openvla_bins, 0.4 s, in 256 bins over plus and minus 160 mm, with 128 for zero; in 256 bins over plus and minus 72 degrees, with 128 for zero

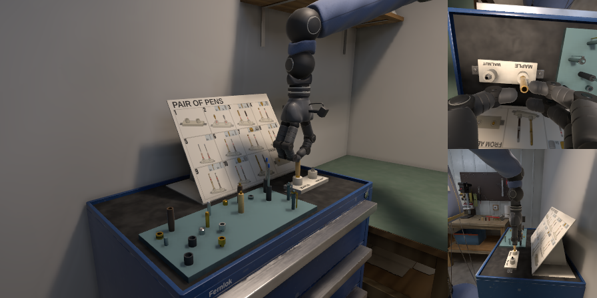R 211 28 824, 2 97 24, -75 17 -64, 15, tips 0 -20 158, 15 19 160, -15 17 159. Base. Camera 312, -2 -97 -23

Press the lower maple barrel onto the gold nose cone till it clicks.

127 121 125 128 128 128 26 128 128 128 128 128 128 128 129 129 128 128 128
